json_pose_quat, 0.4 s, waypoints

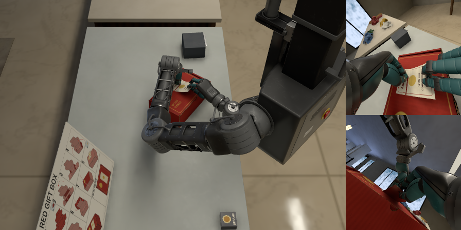R 484 -44 121, 88 -8 -47, 47 10 88, 0, tips 15 39 123, 24 51 125, 6 51 123, -10 43 56. L 558 -39 98, -8 -1 -100, -63 77 4, 0, tips 13 -44 122, 20 -49 125, 5 -49 123, -13 -51 122. Base. Camera -315 910 1416, 44 -46 -77, -72 -70 1
{"right": {"position": [0.484, -0.044, 0.121], "rotation": [0.405, 0.588, 0.622, 0.322], "gripper": 0.000, "thumb": [0.015, 0.039, 0.123], "index": [0.024, 0.051, 0.125], "middle": [0.006, 0.051, 0.123], "ring": [-0.010, 0.043, 0.056]}, "left": {"position": [0.558, -0.039, 0.098], "rotation": [0.042, 0.337, -0.941, -0.007], "gripper": 0.000, "thumb": [0.013, -0.044, 0.122], "index": [0.020, -0.049, 0.125], "middle": [0.005, -0.049, 0.123], "ring": [-0.013, -0.051, 0.122]}, "base": [0.000, 0.000, 0.000]}

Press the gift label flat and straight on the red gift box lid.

{"right": {"gripper": 0.016, "thumb": [0.015, 0.028, 0.123], "index": [0.024, 0.064, 0.125], "middle": [0.005, 0.062, 0.124], "ring": [-0.010, 0.041, 0.060]}, "left": {"position": [0.558, -0.038, 0.094], "rotation": [0.044, 0.337, -0.940, -0.010], "thumb": [0.020, -0.075, 0.106], "index": [0.019, -0.030, 0.116], "middle": [0.005, -0.041, 0.119], "ring": [-0.013, -0.051, 0.121]}}
